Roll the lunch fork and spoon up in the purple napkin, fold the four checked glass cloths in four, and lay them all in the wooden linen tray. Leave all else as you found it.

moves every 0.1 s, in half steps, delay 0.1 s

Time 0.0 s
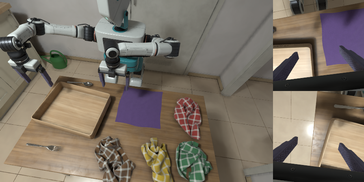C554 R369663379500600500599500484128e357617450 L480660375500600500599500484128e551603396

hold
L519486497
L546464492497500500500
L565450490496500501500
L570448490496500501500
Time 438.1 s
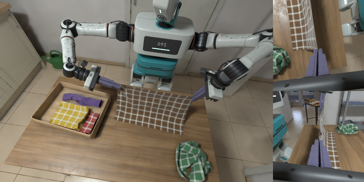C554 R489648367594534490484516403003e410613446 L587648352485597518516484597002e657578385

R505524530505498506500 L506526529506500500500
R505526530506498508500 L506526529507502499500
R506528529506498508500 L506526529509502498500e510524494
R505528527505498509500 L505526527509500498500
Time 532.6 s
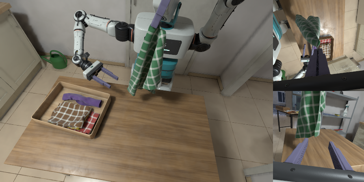C554 R479656380585514449449500414064e418617483 L521562370468593483484477404003e600542406

R544504484500514500500
R528502489500508500500
hold
hold
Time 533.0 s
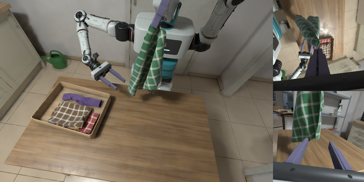C554 R488657377580514441441500420064e418617483 L521562370468593483484477404003e600542406

hold
hold
hold
hold
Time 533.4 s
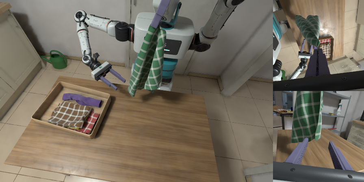C554 R488657377580514441441500420064e418617483 L521562370468593483484477404003e600542406

hold
hold
hold
hold
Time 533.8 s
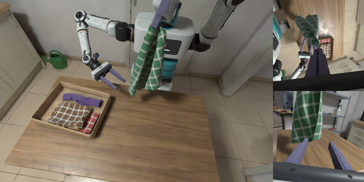C554 R488657377580514441441500420064e418617483 L521562370468593483484477404003e600542406

hold
hold
hold
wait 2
R509500492500500500496
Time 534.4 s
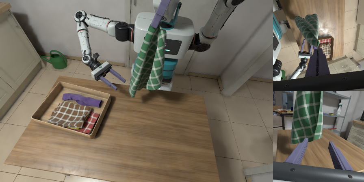C554 R488657377580514441441500419064e418617483 L521562370468593483484477404003e600542406

R521502485500500500492
R524504482
R523504483
R523502483500500500497
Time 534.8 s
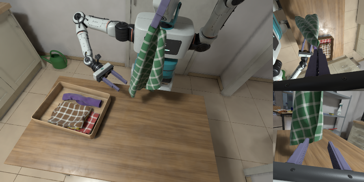C554 R493658374580514441441500419056e416618478 L521562370468593483484477404003e600542406

R524502482501502502493
R524504482
R524504485500500500496
R523504483e488498461
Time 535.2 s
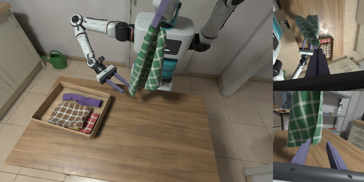C554 R497658370579515441440500420049e414619473 L521562370468593483484477404003e600542406

R521504485e489494462
R513502491e493496477
hold
hold
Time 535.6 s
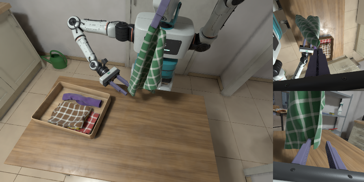C554 R502659367580514441441500420045e412618465 L521562370468593483484477404003e600542406

R499500498500500500492
hold
R500500500
R500500500500500500493
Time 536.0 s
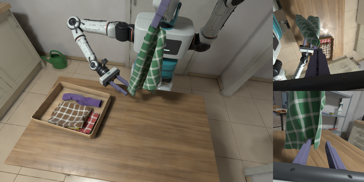C554 R502659367580514441441500420037e412618465 L521562370468593483484477404003e600542406

hold
hold
R500500500500500500492
hold
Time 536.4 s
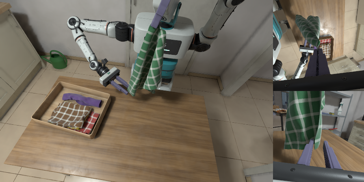C554 R502659367580514441441500420022e412618465 L521562370468593483484477404003e600542406

R500500500500500500493
hold
R500500500500500500494
hold
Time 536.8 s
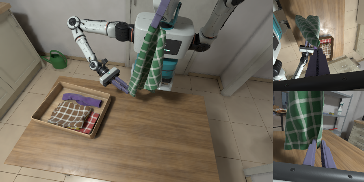C554 R502659367580514441441500420008e412618465 L521562370468593483484477404003e600542406

R500500500500500500497
hold
R500500500500500500497
hold
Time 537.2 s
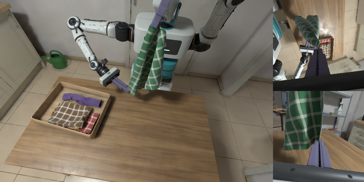C554 R502659367580514441441500420002e412618465 L521562370468593483484477404003e600542406

hold
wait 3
R495494497501498504500 L510498494500500503500
R491488492504498507500 L521498485502500506500
R488486489505496509500 L528498481503500510500
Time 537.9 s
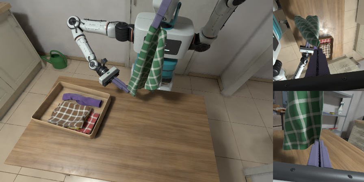C554 R500658367580517442441500419002e412617466 L523562369466593483484477404003e603542405

R485484489505496512500 L529500478505500512500
R484482487505496512500 L529498478505502512500
R486480486505496512500 L532500478505502512500
R484478485506496513500 L535500476505502512500
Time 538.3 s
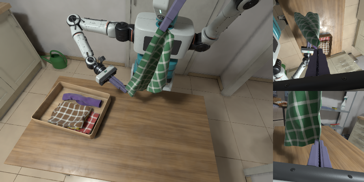C554 R497654364580527446444497417002e412615465 L530562364458590487485479403003e614543402

R484476485507494515500 L538502473505502512500
R481476484507494515500 L536504472506500513500
R481476484507494515500 L538506470506500513500
R482474481506494516500 L539508472506502516500
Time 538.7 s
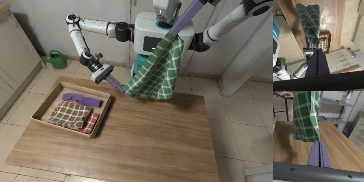C554 R493649360578539451449495414002e411614462 L538562358449585491486481403003e625547398

R483474480507494518500 L539510469506502516500
R483472480508494519500 L541514468507502515500
R483472480508494519500 L538516468507502515500e552530487
R483474480507494518500 L538520468507502518500e553532489
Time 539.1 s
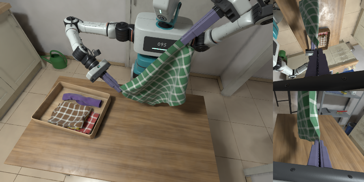C554 R489642356574552457454494412002e410614453 L547565351438578496487484402003e637554394

R483474480508494519500 L541522468507502518500
R485474479508494519500 L541526465507502518500
R486474478507494520500 L538530465507502518500
R487476479507494520500 L537534466507502518500
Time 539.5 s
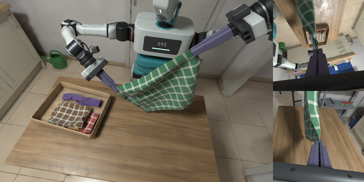C554 R486637351567565464459493409002e410613441 L556571344428569501487488402003e649563391

R487478479508492519500 L537536469506502516500
R489480478510492521500 L535540467507502518500
R492480478510494521500 L534544466507502518500
R493482480508494519500 L532546467507502518500
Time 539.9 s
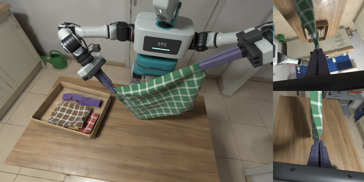C554 R483632347558577473465493407002e413609427 L564580336419558505487491401003e657574388

R492484478507492520500 L531546468507502518500
R495486478507492520500 L529550470506502516500
R496486480508494519500 L528552468506502516500
R496488480507494518500 L527554470506502516500
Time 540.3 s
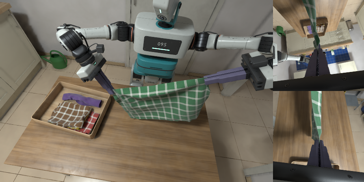C554 R482628342547586481471494404002e418604414 L571591329412547510486494401003e662585386

R496488480507494518500 L524554472507502515500
R499490480507494518500 L521554472507500515500
R502492480506494516500e531468463 L521552472507500515500
R502492480506494516500 L519552476505502515500e501528489
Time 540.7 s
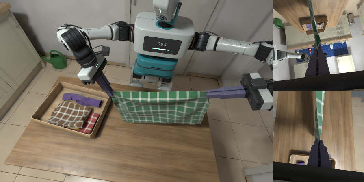C554 R482626338536592488476497403002e425598404 L576603323407535513485497401003e664594384

R500492482506494516500 L516552476503502513500
R501494483506496516500 L515550477505500512500
R503494485505496515500 L513548478506502510500
R504494486505496512500 L511542482505502512500
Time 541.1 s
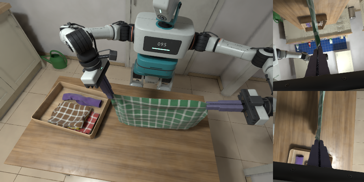C554 R482625334525597493480498402002e432592397 L579614318404525515484499401003e663600380

R504494486505496512500 L509540482503500510500
R505494488505496512500 L509536482505500509500
R504494489503496510500 L507532486504500507500
L503520495501500504500
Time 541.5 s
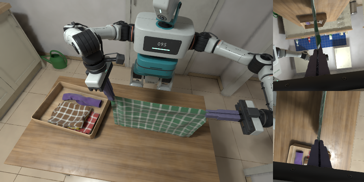C554 R483623331518598497483500401002e438590393 L581622315403518516484501401003e662605378

Re501492504 L502506499
hold
hold
hold
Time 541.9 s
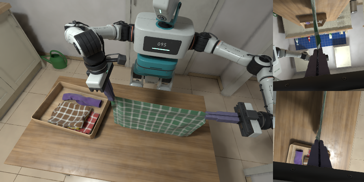C554 R483623331517599497483500401002e439588393 L581623314403517516484500401003e661607377

hold
hold
hold
L500500500
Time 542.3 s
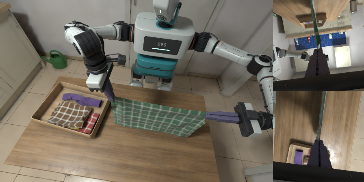C554 R483623331517598497483500401002e439588393 L581623314403517516484500401003e661606377

hold
hold
hold
hold
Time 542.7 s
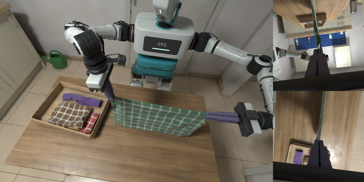C554 R483623331517598497483500401002e439588393 L581623314403517516484500401003e661606377

hold
hold
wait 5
R502514506 L500514506
R503528513 L500526513
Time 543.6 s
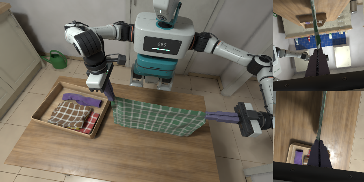C554 R483624331517599497483500401002e439588393 L581624315403517516484500401003e662607377

R503528519 L504528520
R504522526 L505522525
R506518532 L506518529500502497500
R504516533 L507516533
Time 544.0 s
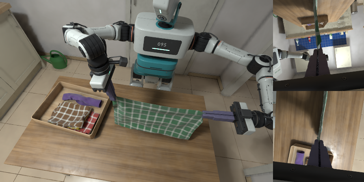C554 R484630337517599497483500401002e434592396 L582630320403518516483501401003e666609381

R506514535504500499500 L506514535502500496500
R507514536 L506514535503500495500
R507514536504500499500 L507514536503502495500
R507514536506498498500 L507514536503500495500e519492528
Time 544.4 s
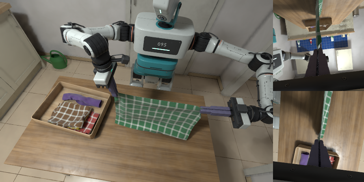C554 R485633344517598499483502401002e430594400 L583633328404521517483503401003e671609387

R506516537507498499500 L506516535505500493500e518496527
R506518537507500499500 L506516535505502493500e515502524
R504520533507500499500 L507520533505502493500
R506522532507500499500 L506520532503502492500
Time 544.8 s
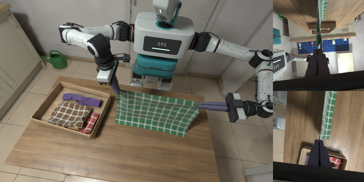C554 R487637352518598504483507402002e427596402 L584637336405525518483507402003e674609393

R506522532506500498500 L506522532503502492500
R505524530504500499500 L506524532505500493500
R505524530504500499500 L506524532505500493500
R506522532507500499500 L506524532505502490500
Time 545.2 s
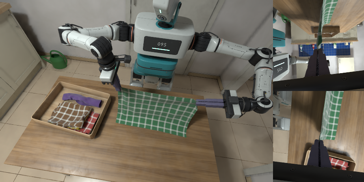C554 R488642359519598507483510402002e424598405 L585642343406529519483511402003e677610398

R506522532507500499500 L505524530505502490500
R505524530506500498500 L505524530503502492500
R505524530506500498500 L507522530505502493500
R506522532506498500500 L507522530505502493500
